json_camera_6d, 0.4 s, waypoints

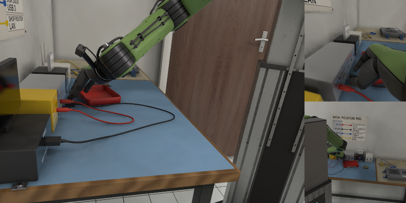R -243 -23 673, -67 70 26, -18 -49 85, 10, tips 15 29 124, 15 64 125, 6 44 74, -10 40 66. Base. Camera 268, 10 -94 -33
{"arm": {"position": [-0.243, -0.023, 0.673], "rotation": [-0.722, -0.526, -0.449, -0.175, -0.489, 0.855], "gripper": 0.010, "thumb": [0.015, 0.029, 0.124], "index": [0.015, 0.064, 0.125], "middle": [0.006, 0.044, 0.074], "ring": [-0.010, 0.040, 0.066]}, "base": [0.000, 0.000, 0.000]}

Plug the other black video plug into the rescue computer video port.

{"arm": {"position": [-0.205, -0.059, 0.673], "rotation": [-0.677, -0.547, -0.491, -0.154, -0.547, 0.823], "gripper": 0.013, "thumb": [0.015, 0.027, 0.124], "index": [0.015, 0.066, 0.125], "middle": [0.006, 0.044, 0.073], "ring": [-0.010, 0.040, 0.066]}, "base": [0.000, 0.000, 0.000]}
